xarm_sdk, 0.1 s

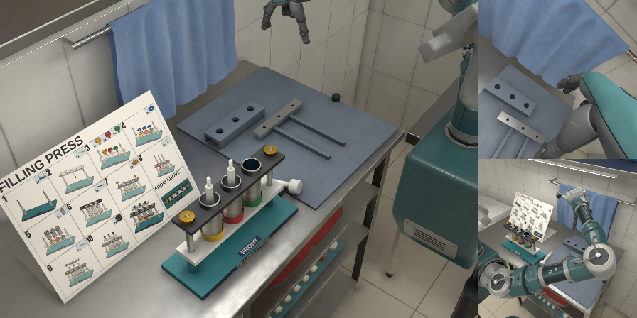R 572 -174 342, 0 1 -100, 100 3 0, 96, tips 15 -12 123, 24 106 124, 6 107 125, -10 40 66, -21 39 60. Base. Camera -121 808 1036, 48 -55 -68, -76 -65 -1
arm.set_servo_cartesian([571.8, -173.7, 341.8, 179.9, -0.8, 91.5])
arm.set_gripper_position(850)
arm.move_thumb(14.8, -12.1, 123.0)
arm.move_index(23.7, 106.0, 123.9)
arm.move_middle(6.2, 106.5, 125.4)
arm.move_ring(-9.7, 39.9, 65.9)
arm.move_little(-21.1, 38.9, 59.7)
base.move(0.0, 0.0, 0.0)

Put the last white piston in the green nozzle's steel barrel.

arm.set_servo_cartesian([562.4, -155.4, 317.3, 179.3, -4.3, 99.0])
arm.move_thumb(14.8, -11.1, 123.0)
arm.move_index(23.7, 103.0, 124.9)
arm.move_middle(6.2, 105.5, 125.4)
arm.move_little(-20.6, 39.0, 59.2)
base.move(-0.1, 0.0, 0.0)
